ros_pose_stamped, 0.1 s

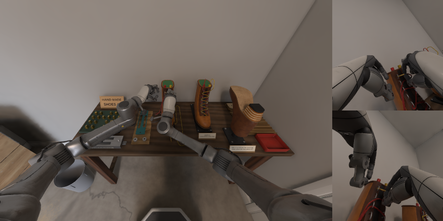R 739 -20 220, 98 -12 -14, 11 -17 98, 0, tips 19 45 124, 19 59 125, 7 47 74, -11 45 65. L 732 54 221, 61 -57 -56, -57 18 -80, 5, tips 17 -35 122, 18 -66 124, 7 -47 80, -11 -43 71. Base. Head 0 42. Camera 140 2 616, 74 0 -67, 0 -100 0
right_pose: {position: {x: 0.7385, y: -0.0196, z: 0.2202}, orientation: {x: 0.601, y: 0.455, z: 0.474, w: 0.455}}
right_gripper: {position: 0.0000}
right_thumb: {thumb_x: 0.0186, thumb_y: 0.0448, thumb_z: 0.1238}
right_index: {index_x: 0.0192, index_y: 0.0594, index_z: 0.1252}
right_middle: {middle_x: 0.0072, middle_y: 0.0474, middle_z: 0.0737}
right_ring: {ring_x: -0.0108, ring_y: 0.0450, ring_z: 0.0652}
left_pose: {position: {x: 0.7319, y: 0.0543, z: 0.2212}, orientation: {x: -0.452, y: 0.757, z: -0.453, w: 0.130}}
left_gripper: {position: 0.0053}
left_thumb: {thumb_x: 0.0171, thumb_y: -0.0352, thumb_z: 0.1224}
left_index: {index_x: 0.0183, index_y: -0.0662, index_z: 0.1238}
left_middle: {middle_x: 0.0069, middle_y: -0.0472, middle_z: 0.0801}
left_ring: {ring_x: -0.0106, ring_y: -0.0433, ring_z: 0.0711}
base: {forward: 0.0000, left: 0.0000, turn_left: 0.000}
head: {pan: 0.000, tilt: 0.732}

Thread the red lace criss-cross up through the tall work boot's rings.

right_pose: {position: {x: 0.7444, y: -0.0148, z: 0.2208}, orientation: {x: 0.562, y: 0.485, z: 0.508, w: 0.437}}
right_thumb: {thumb_x: 0.0197, thumb_y: 0.0512, thumb_z: 0.1214}
right_index: {index_x: 0.0198, index_y: 0.0532, index_z: 0.1219}
right_middle: {middle_x: 0.0071, middle_y: 0.0475, middle_z: 0.0740}
right_ring: {ring_x: -0.0108, ring_y: 0.0450, ring_z: 0.0653}
left_pose: {position: {x: 0.7357, y: 0.0516, z: 0.2218}, orientation: {x: -0.443, y: 0.752, z: -0.466, w: 0.144}}
left_gripper: {position: 0.0054}
left_thumb: {thumb_x: 0.0173, thumb_y: -0.0353, thumb_z: 0.1224}
left_index: {index_x: 0.0182, index_y: -0.0658, index_z: 0.1237}
left_middle: {middle_x: 0.0069, middle_y: -0.0473, middle_z: 0.0803}
left_ring: {ring_x: -0.0107, ring_y: -0.0433, ring_z: 0.0712}
base: {forward: -0.0001, left: 0.0000, turn_left: 0.000}
